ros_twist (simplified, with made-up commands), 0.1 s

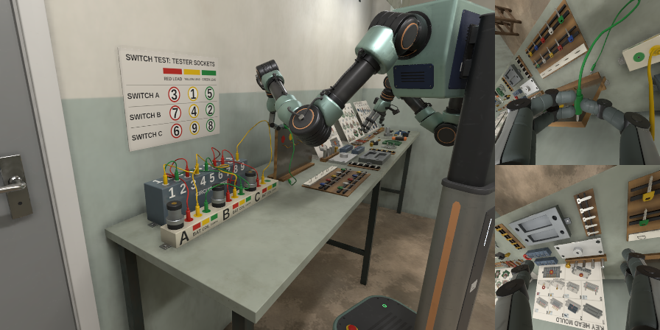R 428 -293 223, 42 -15 -89, -6 98 -19, 126, tips 0 -75 146, 12 74 147, -12 74 147. L 461 258 252, 8 -46 -88, 23 87 -44, 5, tips 0 12 130, 12 -10 131, -12 -10 131. Base. Camera -403 1020 420, 80 -54 -28, -56 -83 1

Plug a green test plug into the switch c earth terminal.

right_twist: {linear: {x: 0.000, y: 0.000, z: 0.000}, angular: {x: 0.00, y: 0.00, z: 0.00}}
right_gripper: {position: 0.126}
right_thumb: {thumb_x: 0.000, thumb_y: 0.000, thumb_z: 0.000}
right_index: {index_x: 0.000, index_y: 0.000, index_z: 0.000}
right_middle: {middle_x: 0.000, middle_y: 0.000, middle_z: 0.000}
left_twist: {linear: {x: -0.014, y: -0.024, z: 0.276}, angular: {x: -0.32, y: 0.07, z: 0.28}}
left_gripper: {position: 0.000}
left_thumb: {thumb_x: 0.000, thumb_y: 0.000, thumb_z: 0.000}
left_index: {index_x: 0.000, index_y: 0.000, index_z: 0.000}
left_middle: {middle_x: 0.000, middle_y: 0.000, middle_z: 0.000}
cmd_vel: {linear: {x: 0.000, y: 0.000}, angular: {z: 0.00}}
